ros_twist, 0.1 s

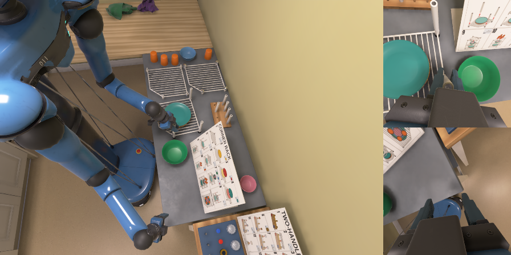R 410 -417 900, 27 27 -92, -4 -96 -29, 64. L 418 82 939, 50 0 -87, 0 -100 0, 18. Base. Camera 467 -425 1997, 4 44 -90, 100 6 7

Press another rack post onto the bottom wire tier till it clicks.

right_twist: {linear: {x: 0.000, y: 0.000, z: 0.000}, angular: {x: 0.00, y: 0.00, z: 0.00}}
right_gripper: {position: 0.064}
left_twist: {linear: {x: -0.001, y: 0.005, z: -0.041}, angular: {x: 0.00, y: 0.00, z: 0.00}}
left_gripper: {position: 0.000}
cmd_vel: {linear: {x: 0.000, y: 0.000}, angular: {z: 0.00}}
